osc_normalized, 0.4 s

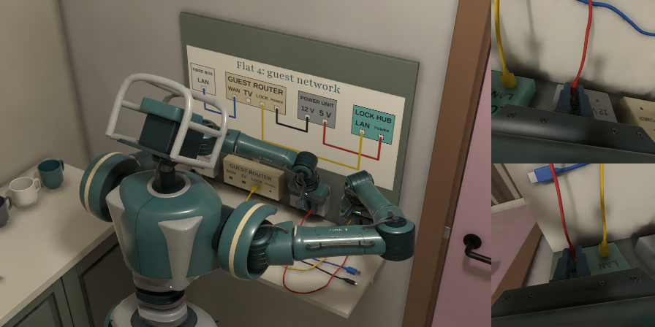R 492 -323 84, 31 -1 -95, -1 100 -1, 11. L 494 -153 83, 29 1 -96, 1 100 1, 11. Base. Camera -884 -794 1284, 70 44 -56, 52 -85 -2

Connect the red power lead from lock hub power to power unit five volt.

[0.053, 0.001, -0.001, 0.000, 0.000, 0.000, 1.00, 0.048, -0.001, 0.003, 0.000, 0.000, 0.000, 1.00, 0.000, 0.000, 0.000]
